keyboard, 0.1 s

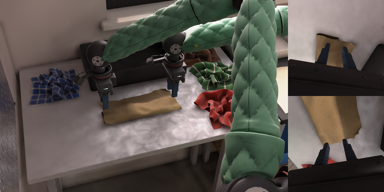R 106 885 1046, 0 100 -1, -29 1 96, 36. L -142 883 978, 0 100 -1, -29 1 96, 33. Camera 943, 0 66 75, 100 0 0

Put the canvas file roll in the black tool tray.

R> f7 w2 L> f7 w1
